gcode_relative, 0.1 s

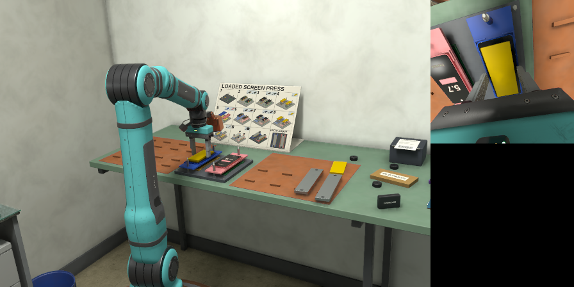R 588 -39 56, 0 0 -100, 33 94 0, 62. Base. Camera -1101 -532 683, 92 23 -32, 22 -97 -7

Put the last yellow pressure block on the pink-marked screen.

G91 G1 X-0.9 Y-4.1 Z9.0
